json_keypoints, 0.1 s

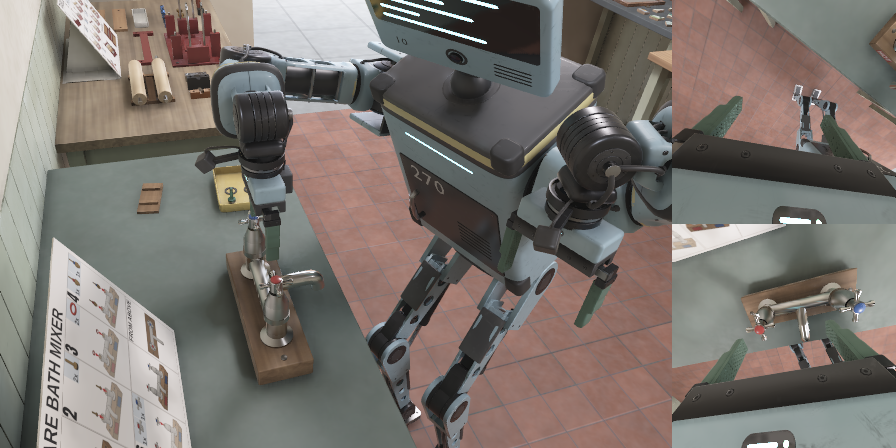R 509 -50 249, 0 1 -100, -34 -94 -1, 110. L 338 351 343, 0 0 -100, 0 -100 0, 110. Base. Camera 900 587 850, -51 -60 -62, -79 62 5
{"right": {"points": [509.0, -50.8, 369.0, 531.3, 11.0, 249.4, 487.1, -111.2, 248.6]}, "left": {"points": [338.2, 351.5, 462.6, 338.3, 286.5, 342.6, 338.3, 416.5, 342.6]}, "base": [0.0, 0.0, 0.000]}

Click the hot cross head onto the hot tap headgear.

{"right": {"points": [502.6, -87.7, 378.5, 524.4, -26.1, 258.7, 480.0, -148.2, 258.3]}, "left": {"points": [338.6, 351.3, 462.2, 338.6, 286.5, 342.2, 338.6, 416.5, 342.3]}, "base": [-0.1, -0.1, 0.000]}
